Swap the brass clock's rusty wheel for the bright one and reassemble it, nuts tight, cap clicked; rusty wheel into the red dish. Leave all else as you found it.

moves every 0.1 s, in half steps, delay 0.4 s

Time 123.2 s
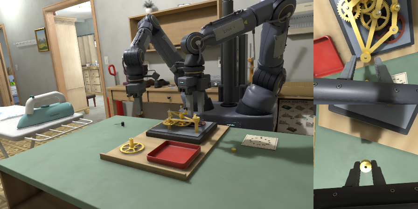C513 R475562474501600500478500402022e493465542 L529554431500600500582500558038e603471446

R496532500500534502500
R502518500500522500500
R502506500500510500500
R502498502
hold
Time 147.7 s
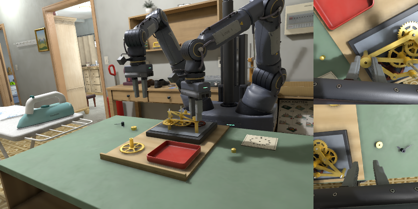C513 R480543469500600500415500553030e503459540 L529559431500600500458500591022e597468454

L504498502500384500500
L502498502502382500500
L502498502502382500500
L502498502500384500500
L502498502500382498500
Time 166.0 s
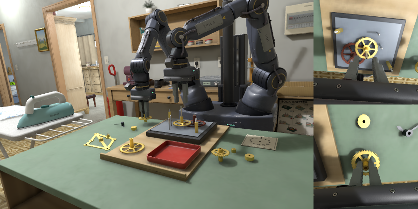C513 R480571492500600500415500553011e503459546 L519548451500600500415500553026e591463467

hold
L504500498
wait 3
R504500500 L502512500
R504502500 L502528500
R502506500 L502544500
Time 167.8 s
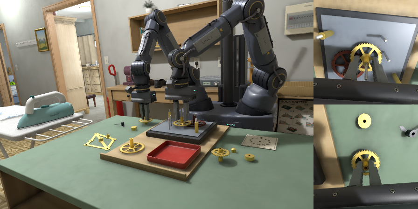C513 R481573492500600500416500553011e502460544 L519566452500600500415500553026e586467464

hold
hold
hold
hold
L502496500
R502494502 L502488500
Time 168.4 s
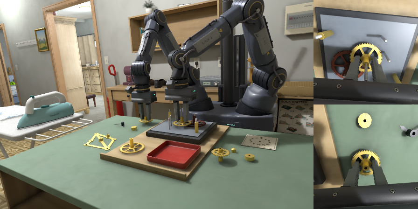C513 R481573492500600500416500554026e502460544 L519566452500600500415500553016e586468464

R502488502 L502478502
R502480500 L504460502
R502472500 L504446500
R504462498 L502430500
R508454497 L502424500
R517444490 L504424500
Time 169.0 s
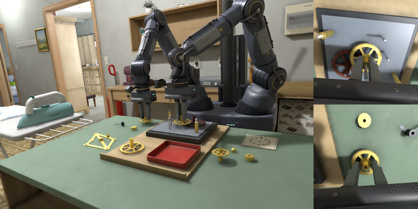C513 R481573492500600500416500554026e502459544 L519565451500600500415500553011e586467464

R526436483 L506428501
R539434475 L517436494
R549434464 L534440486
R560442457 L566450474
R564450453 L591464463
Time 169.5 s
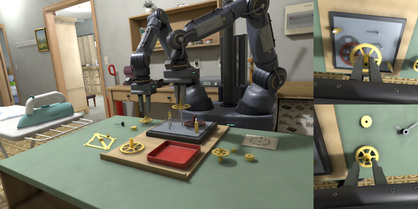C513 R482563491500600500416500554026e506458550 L519547452500600500415500553011e592463466

R571458448 L606478456
R573462446 L608486455
R573466446 L610492457
R571466446 L610492457
R571468448 L608494457
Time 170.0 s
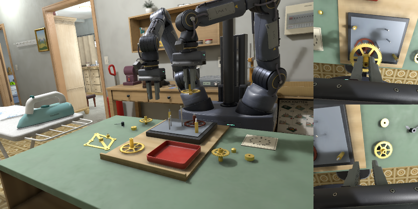C513 R494547482500600500416500554026e509456551 L530534447500600500415500553011e605459467

R571474448 L604496456
R573488448 L602504458
R568504450e505508442 L591512463
R560526455e503512440 L570524474
R549544462 L544532483
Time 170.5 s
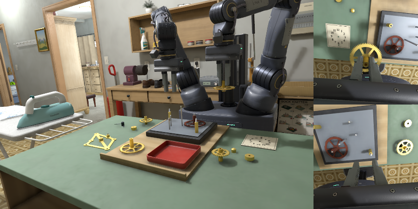C513 R512538467500600501416500554026e510456542 L558532435500600500415500553011e626455469

R535558474498498500500 L521522492
R524564485 L506508499
R511560495
R504550500
R500530502
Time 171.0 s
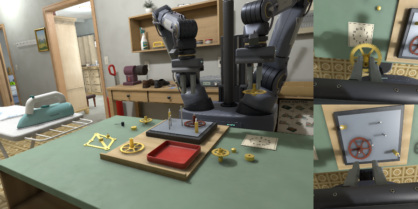C513 R528542455500600501416500554026e511459527 L578536426500600500415500553011e637456472

hold
hold
hold
hold
hold
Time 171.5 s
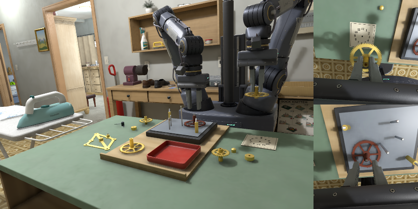C513 R531555452500600500415500553026e512461519 L579538425500600500415500553011e637456472

L500498504
R500498504
hold
L500498502
hold
R500502502
R500512502
R500526502
R500538502
R500544502
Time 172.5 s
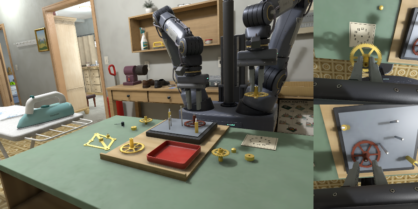C513 R531555453500600500415500553026e512461520 L579537426500600500415500553011e637456472

R500534500
R500522502
R500508502
hold
hold
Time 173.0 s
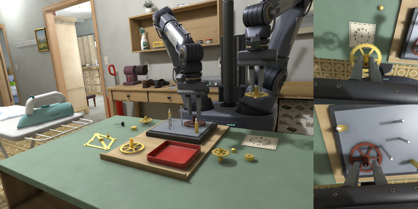C513 R531563452500600500415500553026e511463516 L579537426500600500415500553011e637456472

R500498502500502500474
hold
R502500502500500500500
hold
hold
hold
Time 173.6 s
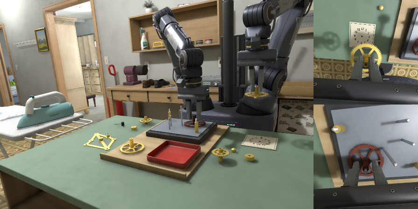C513 R531566452500600500415500553026e511463515 L579537426500600500415500553011e637456472

R500494502
R500484502
R500466502
R502448502
R502434502
R500430502
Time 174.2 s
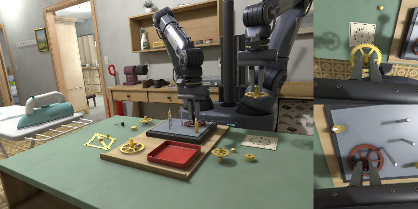C513 R531566452500600500415500553011e512463515 L579537426500600500415500553011e637456472

R498426500
R497428496
R491436477
R480442449
R469464426
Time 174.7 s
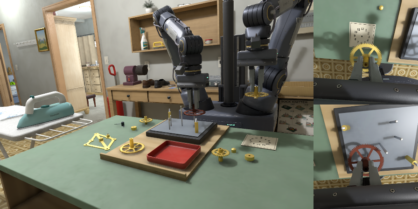C513 R531553452500600500415500553011e512460521 L579537426500600500415500553011e637456472

R462492411
R461516409
R461528409
R462534411
R462536411
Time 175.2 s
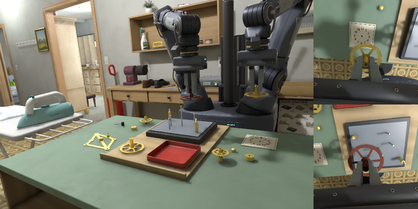C513 R527538443500600500415500553011e512461518 L579537426500600500415500553011e637456472

R462540411
R462546413
R467556424
R473564436
R481564455
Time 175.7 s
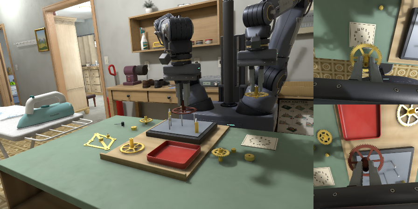C513 R517544419500600501415500553011e512475497 L579537426500600500415500553011e637456472

R487558474
R493540491
R498518500
hold
hold
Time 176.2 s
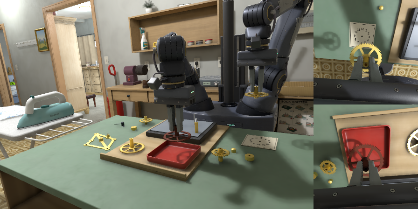C513 R509559401500600501415500553011e514495479 L579537425500600500415500553011e637456472

R495498505
R489500507
R489514507
R496528503
R500530502
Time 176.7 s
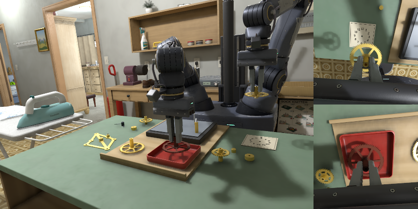C513 R508565399500600500415500553011e514498478 L579537426500600500415500553011e637456472

R500522502500500500515
R500510504
hold
hold
hold
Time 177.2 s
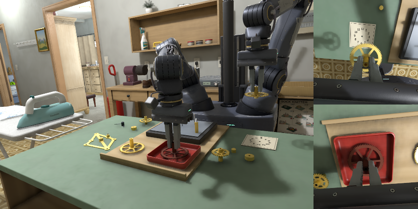C513 R507570400500600500415500553011e512499477 L579537425500600500415500553011e637456472

hold
R500496502
R500490502
R500484502
R502472502
R498462504
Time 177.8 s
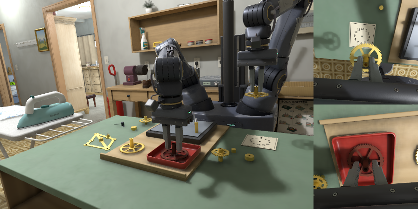C513 R507571400500600500415500553026e512500477 L579537426500600500415500553011e637456472

R485454510
R467454522
R439464537e460474531
R418476549e447474540
R405490553
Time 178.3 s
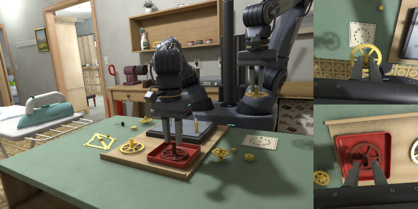C513 R506565400500600500415500553026e513498478 L579537426500600500415500553011e637456472

R403498555
R411510552
R422518547
R441530535
R465534522
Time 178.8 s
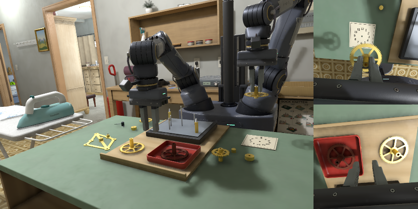C513 R491558409500600500415500553026e503491486 L579537426500600500415500553011e637456472

R484524512
hold
hold
hold
hold
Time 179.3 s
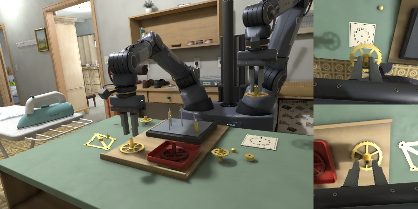C513 R473565419500600500415500553026e494490493 L578537426500600500415500553011e637456472

hold
R502516502
R504530502
R504534502
R502524500
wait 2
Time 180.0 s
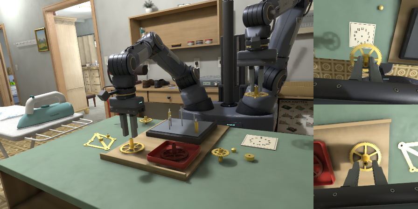C513 R472566420500600500415500553026e493491493 L579537426500600500415500553011e637455472

hold
R502498502500500500474
hold
hold
hold
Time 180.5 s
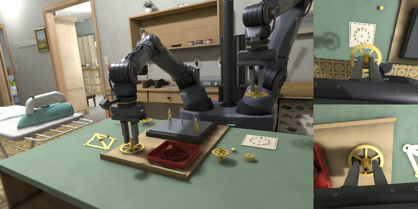C513 R473572419500600500415500553026e493493493 L578537426500600500415500553011e637455472

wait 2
R500496502
R500494502
R500486502
R502478502
R503464504
R507444505
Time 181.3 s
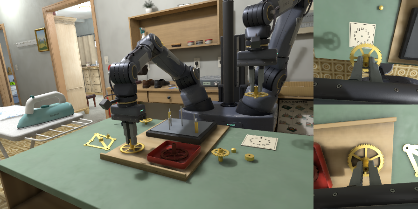C513 R473572420500600500415500553011e493493492 L578537426500600500415500553011e637455472

R521424513
R540410523
R560414535
R573426545500500500500
R585438550
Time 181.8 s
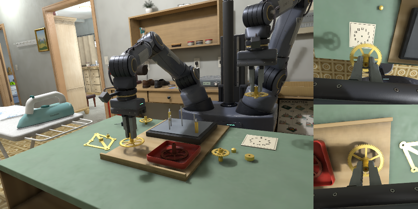C513 R473565420500600500415500553011e494490494 L578537426500600500415500553011e637455472

R590450553
R592456555e524452555
R594460556e522458553
R596458558
R596460556
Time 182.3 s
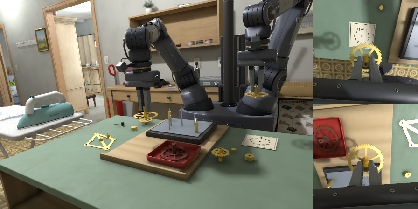C513 R488545428500600500415500553011e501474505 L579537426500600500415500553011e637455472

R594474556
R594496556
R583526550
R558558535
R536572522
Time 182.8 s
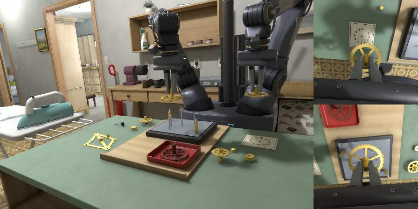C513 R512535442500600500415500553011e508463519 L579537426500600500415500553011e637455472

R517568512
R505554505
R500540502
R500526502
R500510502
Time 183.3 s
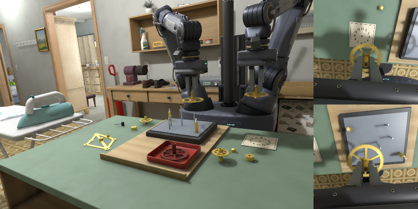C513 R530544452500600500415500553011e512460524 L579537426500600500415500553011e637455472

hold
hold
R500500502
R500504502
R500506502
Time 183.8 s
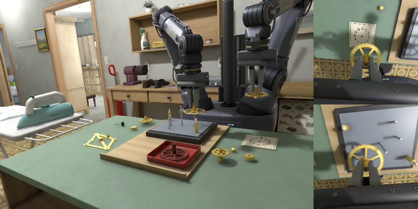C513 R531554452500600500415500553011e511461520 L579537426500600500415500553011e637455472

R500508502
R500510500
R502514502
R502516502
R500516502
R500516502
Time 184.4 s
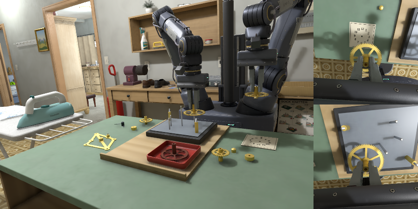C513 R531555452500600500415500553011e511461520 L579537426500600500415500553011e637455472

R500516502
R502518502
R502518502
R500522502
R500524502500500500515
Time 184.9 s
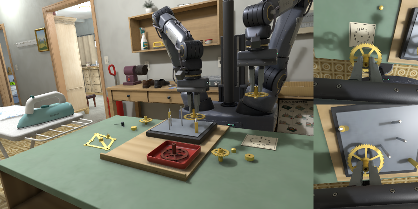C513 R531559452500600500415500553011e511462518 L579537426500600500415500553011e637455472

R500518502
hold
hold
R500496502
R500488502
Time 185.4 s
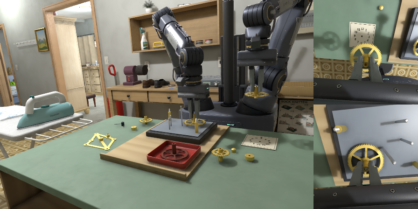C513 R531565452500600500415500553011e511463515 L579537426500600500415500553011e637455472

R502474502
R502456502
R500438502
R500428504
R497424506 L496498503
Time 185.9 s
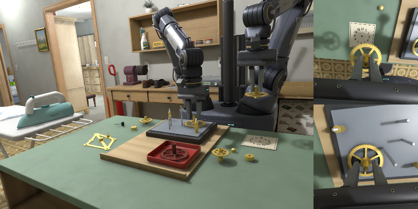C513 R531565452500600500415500553026e511463515 L579537426500600500415500553011e637455472

R486412512 L478498512
R471406523 L455498521
R447424542 L432496532
R429458558 L417494538
R417494567 L404494545
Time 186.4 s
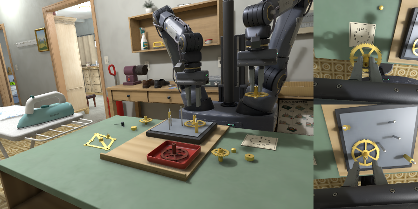C513 R531552453500600500415500553026e512460522 L579537426500600500415500553011e637455472

R415522566 L398496546500500502500
R415538566 L396496546
R417542567 L394496546
R417542567 L394496548
R420542563 L400498546
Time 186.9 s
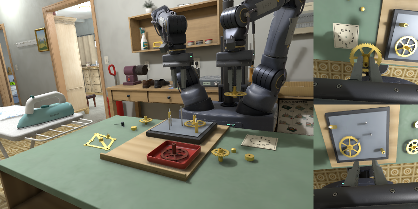C513 R517535463500600500415500553026e510457539 L561537433501600500415501553011e627456469

R422550561 L404504545
R429558558 L413514538
R440568549 L436526529
R453572539500500502500 L459534519
R473568523 L483530510
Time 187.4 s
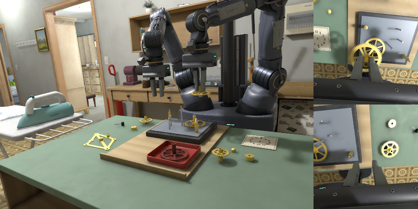C513 R496546480500600500415500553026e508457551 L534536445500600500415500553011e607458466

R488556513 L498522504
R497532506 L504510500
R502510502
hold
hold
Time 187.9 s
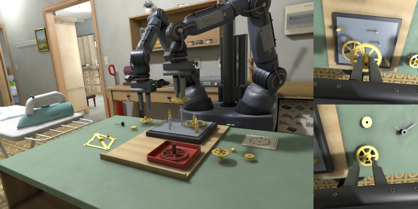C513 R481563491500600500415500553026e505458550 L518543452500600500415500553011e593463467

hold
hold
R502498498 L504498498
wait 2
R504498500
hold
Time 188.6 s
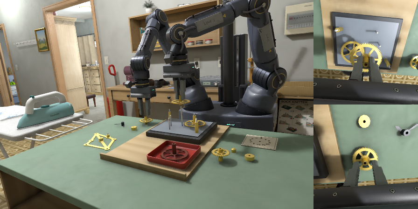C513 R481568492500600500415500553026e503459548 L519544452500600500415500553011e593463466

hold
R502500500 L502502500
R504502500 L502504500
R504504500 L502506500
R502504500 L502508500
R502506500 L504512500
R502506502 L504514500
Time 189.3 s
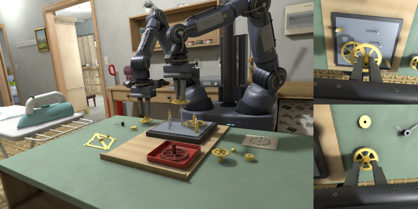C513 R481568492500600500415500553026e503459547 L519545452500600500415500553011e593463466

R502506502 L502516500
R502504502 L502516500
R502504500 L502518500
R502506500 L504518500
R502506500 L502518500
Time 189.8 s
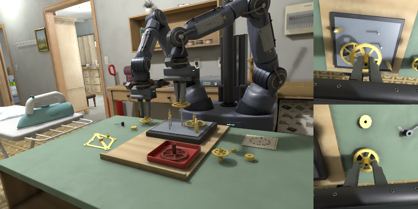C513 R481570492500600500415500553026e503459546 L519548451500600500415500553011e592463466

R502506500 L502518500
R502504500 L502522500
R502504500 L502528500
R504504502 L502534500
R504506502 L502538500
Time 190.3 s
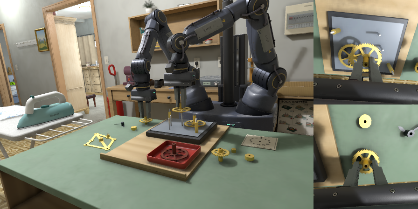C513 R481571492500600500415500553026e502459545 L519553451500600500415500553011e591464465

R502504500 L502540500
L502536500
L502522500
hold
hold
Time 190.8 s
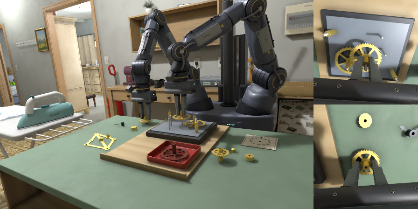C513 R481573492500600500415500553026e501460544 L519559451500600500415500553011e588466464

R502498500500500500474 L502498500500500500515
hold
hold
hold
hold
hold
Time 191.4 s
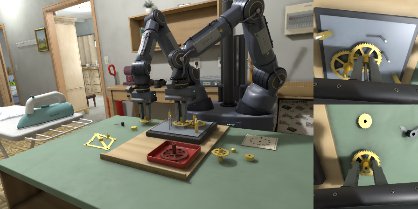C513 R481573492500600500415500553026e501460544 L519566451500600500415500553011e586468463

hold
R502496500 L504490502
R502492500 L504476500
R504484500 L502456500
R504474500 L502442500
R506454497 L502432502
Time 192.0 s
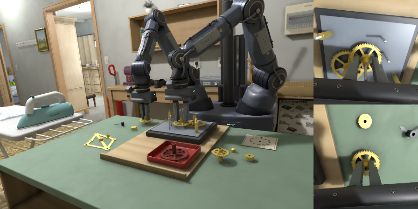C513 R481573492500600500415500553011e501460544 L519566451500600500415500553026e586468463

R512434487 L504430498
R526420467 L511440479
R543420447 L519456456
R555430428 L529480425
R564444419 L538500402
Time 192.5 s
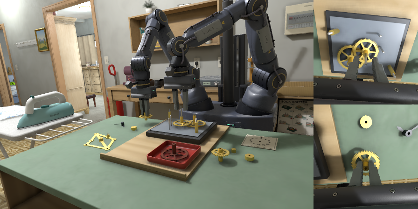C513 R481566491500600500415500553011e503459547 L519553451500600500415500553026e590465465

R567460415 L543516394
R569468414 L543520394
R569476412 L543524392
R562490419 L541526392
R546510439 L541530394
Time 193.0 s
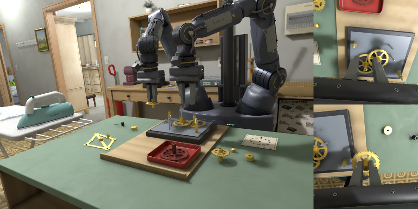C513 R493549475500600500415500553011e506457546 L525546435500600500415500553026e595464461

R531528461e493516455 L538536398
R514534484 L533546413
R504532497 L529556427
R500518502 L520560450
L511554475
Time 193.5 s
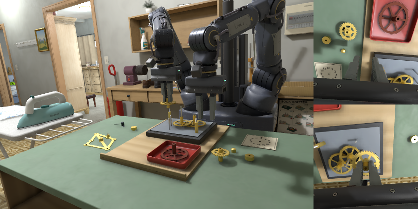C513 R507547455500600501415499553011e507460529 L535554407500600500415500553026e597470450

L503532494
R502498504
L502500502
hold
hold
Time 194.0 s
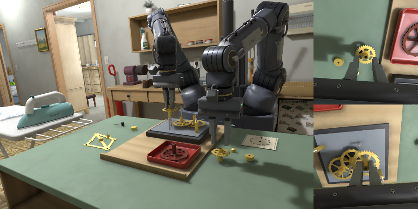C513 R508553454500600500415500553011e505462525 L540567393500600500415500553026e595479441

hold
hold
R500500502 L500498502
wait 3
R500500502 L500500502
R500502502 L500502502
R500506502 L500504502
R502508502 L502504502
